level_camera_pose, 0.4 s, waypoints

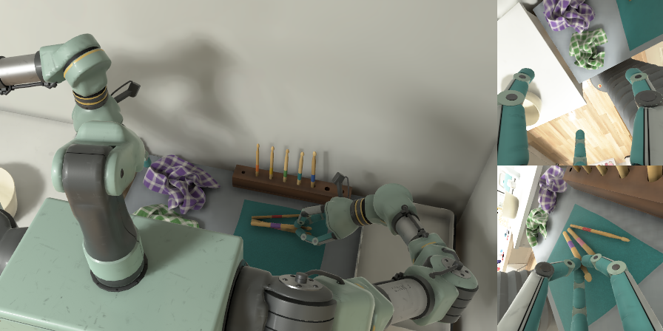R 129 1156 799, -76 62 20, 60 79 -15, 5, tips 0 -7 145, 11 5 146, -11 4 146. L -279 889 787, 0 100 0, 97 0 -24, 142, tips 0 82 147, 71 -41 147, -71 -41 147. Camera 1205, 0 76 65, 100 0 0
R532789450424562520560579485005t500500500i500500500m500500500 L430722447500600500597500476142t500500500i500500500m500500500

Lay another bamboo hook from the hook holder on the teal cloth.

R532793450424562520560579485000t500502499i489497495m511497495
